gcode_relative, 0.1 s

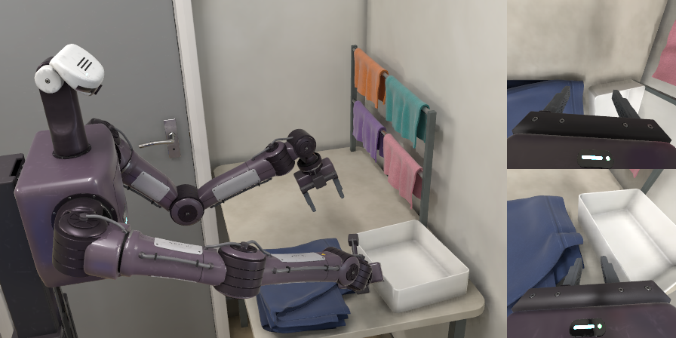R 716 9 66, 36 67 -65, 93 -26 25, 35. L 684 248 171, 34 0 -94, 94 1 34, 80. Base. Camera 279 -1178 1081, 12 87 -47, 98 -17 -7

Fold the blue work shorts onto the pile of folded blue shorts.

T1 G91 G1 X-2.8 Y-3.4 Z0.5 A0.0 B0.5 C0.2 S35.0
